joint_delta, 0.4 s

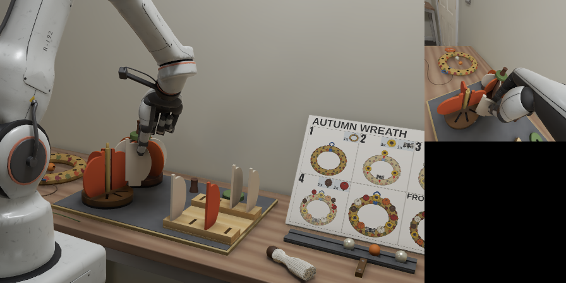R joints 2 19 110 -112 -43 117, 628 129 963, -10 20 -97, 83 56 3, 0, tips 21 55 176, 23 76 178, 9 64 89, -15 61 80, -31 59 72. Torso joints 527. Base. Camera -471 -625 1365, 86 43 -27, 46 -89 5

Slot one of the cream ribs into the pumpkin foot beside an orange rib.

R467467555526577489500t501515495i502486495m500500500r500500500l501500500 B500500500
